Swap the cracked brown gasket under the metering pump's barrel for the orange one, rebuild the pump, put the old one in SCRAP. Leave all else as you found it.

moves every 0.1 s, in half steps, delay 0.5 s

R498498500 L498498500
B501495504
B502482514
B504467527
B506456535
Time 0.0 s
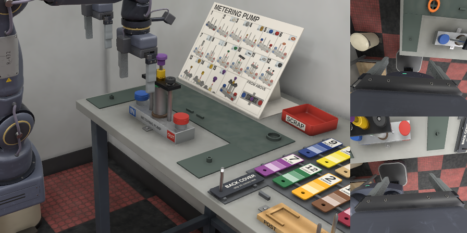C525 R480609530500600500559500419110e419544481 L445608613500600500559500419110e366545610

B508451538
B507457534
L496500501 B505469525
B502485513
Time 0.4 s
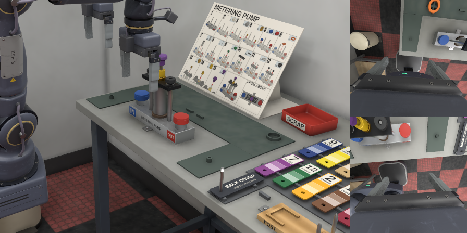C525 R484609530500600500562500422110e426544478 L446608612500600500562500422110e368545605

hold
hold
hold
hold
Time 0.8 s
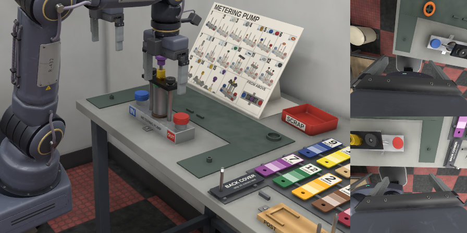C525 R499609529500600500570500429110e445544472 L453608606500600500570500429110e375545593

hold
hold
hold
R501500506506492499460 L504500497499510494460
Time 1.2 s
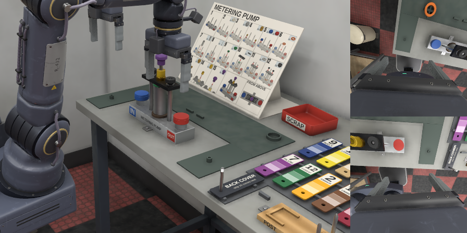C525 R498609529500600500570500429110e445544472 L452608607500600500570500429110e375545593

R504500511512482500460 L511500494500520490460
R505500515516476499460 L516500491499526486460
R507500517518472498500 L520502490498532482500
R508500519518470498460 L522502489498534480460
R508500521520468498460 L522500487498534480460
